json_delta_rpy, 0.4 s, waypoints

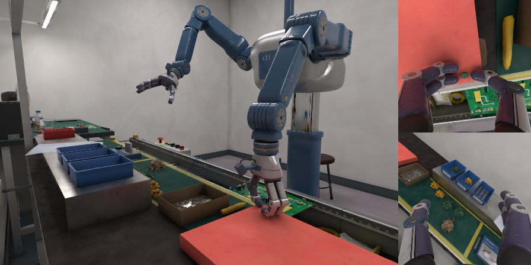R 632 -235 396, 77 36 -53, 58 -74 35, 126, tips 0 -75 146, 12 74 147, -12 74 147. L 627 336 106, 0 0 -100, -27 -96 0, 19, tips 0 19 129, 12 -18 130, -12 -18 130. Camera 1102 716 394, -58 -80 -15, -81 59 -1

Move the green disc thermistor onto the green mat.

{"right": {"position": {"x": -0.1, "y": 0.2, "z": -0.1}}, "left": {"position": {"x": -0.2, "y": -0.1, "z": -0.2}, "grip": 0.07, "thumb": {"thumb_x": 0.0, "thumb_y": -6.0, "thumb_z": 0.0}, "index": {"index_x": 0.0, "index_y": 5.0, "index_z": 0.0}, "middle": {"middle_x": 0.0, "middle_y": 5.0, "middle_z": 0.0}}}
